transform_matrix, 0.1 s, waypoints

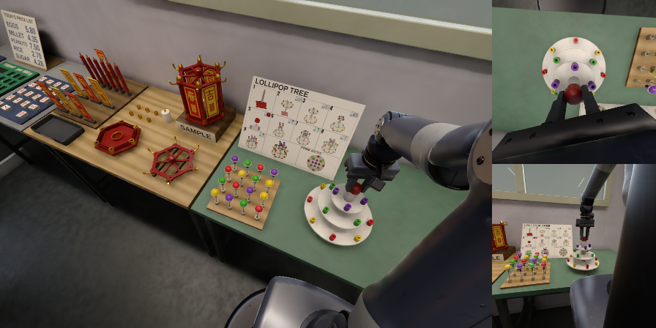R 450 44 201, -1 0 -100, -34 94 0, 31. Base. Camera 9 185 757, 55 26 -80, 42 -91 0
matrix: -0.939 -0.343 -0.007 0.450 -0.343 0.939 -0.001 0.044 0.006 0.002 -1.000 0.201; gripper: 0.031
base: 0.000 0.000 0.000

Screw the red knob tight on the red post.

matrix: -0.938 -0.347 -0.004 0.449 -0.347 0.938 -0.008 0.044 0.007 -0.006 -1.000 0.201; gripper: 0.041
